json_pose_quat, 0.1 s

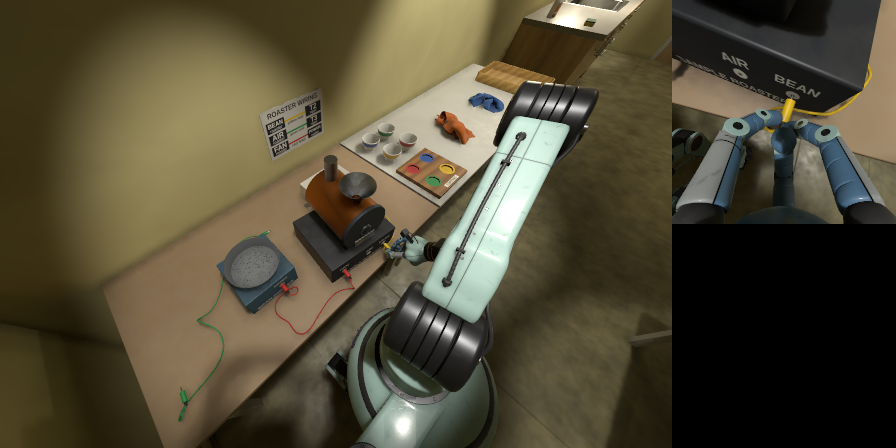R 184 -259 46, 71 11 -70, -10 -96 -26, 11, tips 0 -11 146, -4 8 142, 18 -10 95. Base. Camera 23 161 772, 42 -40 -82, -68 -73 0
{"arm": {"position": [0.184, -0.259, 0.046], "rotation": [0.102, -0.916, 0.096, -0.375], "gripper": 0.011, "thumb": [0.000, -0.011, 0.146], "index": [-0.004, 0.008, 0.142], "middle": [0.018, -0.010, 0.095]}, "base": [0.000, 0.000, 0.000]}

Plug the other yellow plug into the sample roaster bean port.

{"arm": {"position": [0.191, -0.258, 0.045], "rotation": [0.049, -0.922, 0.077, -0.377], "gripper": 0.000, "thumb": [0.000, 0.000, 0.141], "index": [0.002, -0.002, 0.141], "middle": [0.018, -0.011, 0.095]}, "base": [0.000, 0.000, 0.001]}
